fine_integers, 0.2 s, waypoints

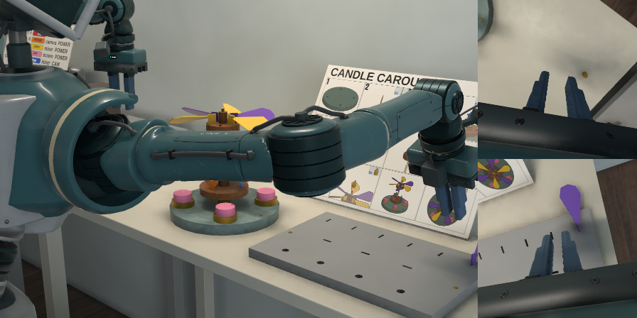R 509 -509 88, 37 1 -93, 1 -100 0, 14. L 360 226 176, 0 0 -100, -34 94 0, 25. Base. Camera -450 -1049 496, 64 71 -29, 74 -67 -1
50905,-50919,8815,-30796,-119,-5901,1364,36023,22591,17623,-5494,30913,37,2487,0,0,0

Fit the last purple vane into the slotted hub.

51754,-54789,5034,-30731,-1117,-5859,1364,36057,22564,17623,-5498,30858,99,2587,-75,1,-5
